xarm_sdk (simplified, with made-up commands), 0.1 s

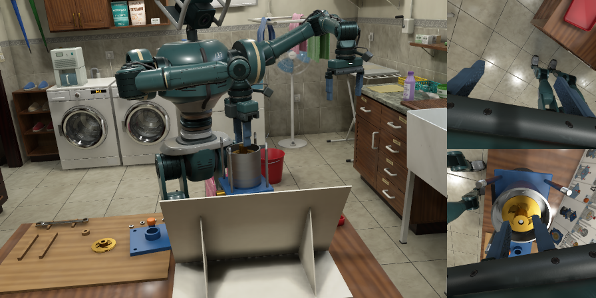R 481 -23 1104, -1 1 -100, 99 13 -1, 33. L 395 406 1168, 0 0 -100, 0 -100 0, 110. Base. Camera 1488 -484 1463, -88 35 -33, 39 92 -6
right.set_servo_cartesian([481.3, -22.5, 1104.3, -179.7, -0.6, 97.6])
right.set_gripper_position(258)
left.set_servo_cartesian([395.3, 405.8, 1167.8, 179.9, 0.0, 0.0])
left.set_gripper_position(850)
base.move(0.0, 0.0, 0.0)

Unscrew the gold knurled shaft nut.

right.set_servo_cartesian([481.5, -22.9, 1093.2, -179.8, -0.7, 97.6])
right.set_gripper_position(234)
left.set_servo_cartesian([395.0, 405.5, 1168.2, 179.9, 0.0, 0.0])
base.move(-0.1, -0.1, 0.0)
